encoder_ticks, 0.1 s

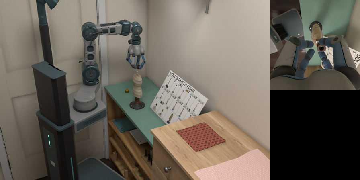R joints -36 71 -5 103 -2 82 33, 446 -68 313, 1 0 -100, 42 -91 0, 29, tips 0 -19 154, 29 0 158, 0 29 158, -15 0 153. Torso joints 559. Base. Camera -1000 -1467 1300, 62 60 -50, 70 -71 0
1636,2851,1989,3216,2022,2982,2425,29,0,-19,154,29,0,158,0,29,158,-15,0,153,559,0,0,2048

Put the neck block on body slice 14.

1627,2859,1974,3244,2048,2975,2400,14,0,-19,154,15,0,152,0,15,152,-15,0,153,559,0,0,2048
